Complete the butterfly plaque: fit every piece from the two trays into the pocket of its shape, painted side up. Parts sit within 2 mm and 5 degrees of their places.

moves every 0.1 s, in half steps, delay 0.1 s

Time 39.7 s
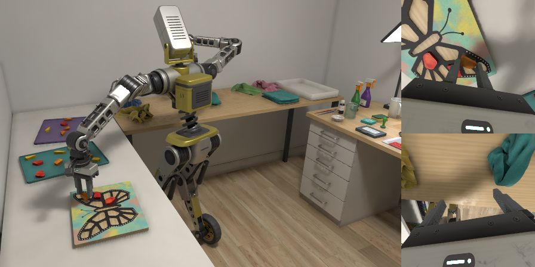C523 R478627789500600500569500573110e549580778 L395679514500600500406500533036e429590568

hold
hold
L500506500
L500510500
L498514500
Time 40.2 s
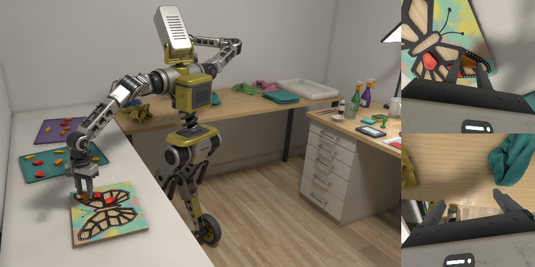C523 R478627789500600500569500573110e549580778 L395680514500600500406500533036e429591568

L498514500
L500512500
L500510500
L500508500
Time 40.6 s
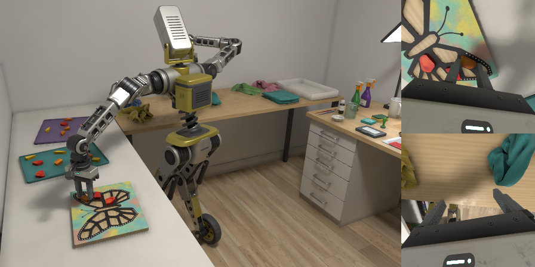C523 R478627789500600500569500573110e549580778 L394683514500600500406500533036e429593568

hold
hold
hold
L500500500500500500514
L500500500500500500506
